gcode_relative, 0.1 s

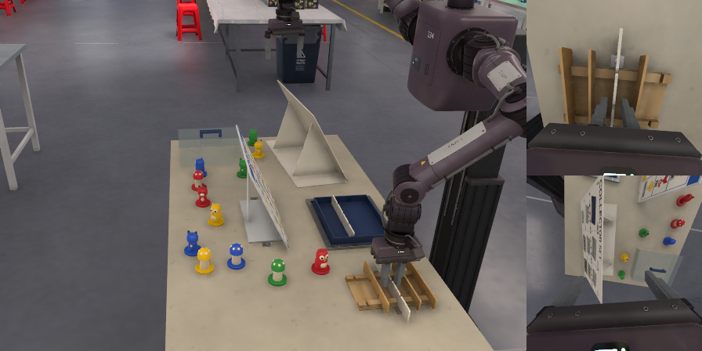R 497 -339 414, 0 0 -100, 95 31 0, 110. L 314 440 35, 0 0 -100, 100 5 0, 24. Base. Camera 755 1404 840, -10 -88 -46, -99 10 3

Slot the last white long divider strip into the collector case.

T2 G91 G1 X-0.2 Y-0.4 Z-1.8 A0.0 B0.0 C0.0 S0.4
